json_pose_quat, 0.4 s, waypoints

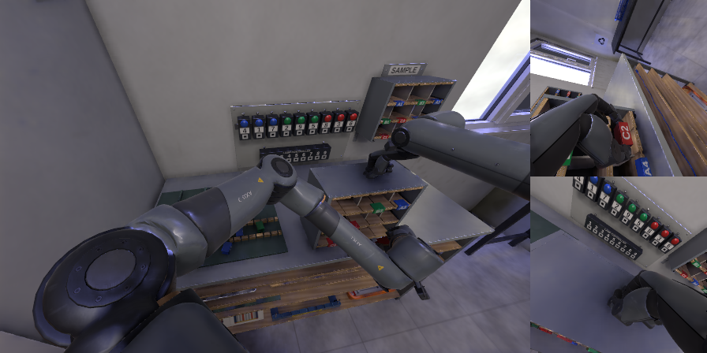R 687 35 280, -14 -7 -99, 76 63 -16, 0, tips 37 65 99, 25 45 63, 6 40 65, -13 37 59. L 614 -72 115, 34 43 -83, -86 49 -10, 17, tips 18 -23 123, 25 -68 125, 6 -45 64, -14 -43 57. Base. Head 37 38. Camera 112 51 644, 63 47 -61, 60 -80 0
{"right": {"position": [0.687, 0.035, 0.280], "rotation": [0.049, -0.423, -0.902, 0.064], "gripper": 0.000, "thumb": [0.037, 0.065, 0.099], "index": [0.025, 0.045, 0.063], "middle": [0.006, 0.040, 0.065], "ring": [-0.013, 0.037, 0.059]}, "left": {"position": [0.614, -0.072, 0.115], "rotation": [0.271, -0.494, 0.820, 0.101], "gripper": 0.017, "thumb": [0.018, -0.023, 0.123], "index": [0.025, -0.068, 0.125], "middle": [0.006, -0.045, 0.064], "ring": [-0.014, -0.043, 0.057]}, "base": [0.000, 0.000, 0.000], "head": [0.641, 0.663]}

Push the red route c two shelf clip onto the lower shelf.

{"right": {"position": [0.687, 0.031, 0.254], "rotation": [0.053, -0.422, -0.901, 0.090], "thumb": [0.037, 0.049, 0.114], "index": [0.025, 0.045, 0.064], "ring": [-0.013, 0.037, 0.060]}, "left": {"position": [0.697, -0.106, 0.114], "rotation": [0.267, -0.450, 0.848, 0.081], "gripper": 0.002, "thumb": [0.020, -0.037, 0.120], "index": [0.024, -0.055, 0.121], "middle": [0.006, -0.045, 0.063], "ring": [-0.013, -0.043, 0.057]}}
